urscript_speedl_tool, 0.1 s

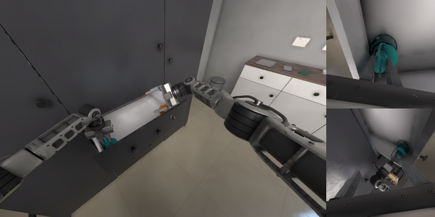R -56 368 458, -89 46 -1, 40 76 -51, 94. L -304 536 340, -1 100 0, 93 1 37, 24. Base. Head 6 42. Camera 624, 0 67 74, 100 0 0

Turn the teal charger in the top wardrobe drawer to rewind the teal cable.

speedl(in_tool([0.000, 0.000, 0.000, 0.00, 0.00, 0.00]), a=5) # right
rq_move(37) # right
speedl(in_tool([-0.006, -0.003, 0.003, 0.00, 0.00, -1.03]), a=5) # left
rq_move(255) # left
set_base([0.000, 0.000, 0.00])
set_head([0.00, 0.00])
